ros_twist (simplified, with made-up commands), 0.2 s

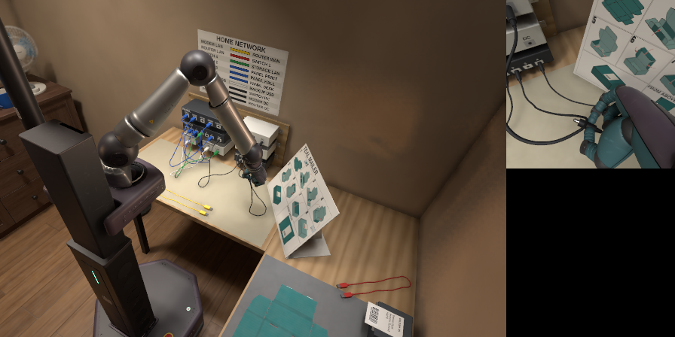R 432 -286 161, 2 53 -85, 62 -67 -41, 1, tips 18 35 106, 19 56 109, 6 46 62, -10 43 56, -22 42 51. Base. Camera -411 -650 997, 71 29 -64, 45 -89 9

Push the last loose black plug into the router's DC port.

twist: {linear: {x: 0.104, y: -0.015, z: -0.005}, angular: {x: 0.22, y: 0.15, z: -0.63}}
gripper: {position: 0.000}
thumb: {thumb_x: 0.000, thumb_y: 0.000, thumb_z: 0.000}
index: {index_x: 0.000, index_y: 0.000, index_z: 0.000}
middle: {middle_x: 0.000, middle_y: 0.000, middle_z: 0.000}
ring: {ring_x: 0.000, ring_y: 0.000, ring_z: 0.000}
little: {little_x: 0.000, little_y: 0.000, little_z: 0.000}
cmd_vel: {linear: {x: 0.000, y: 0.000}, angular: {z: 0.00}}
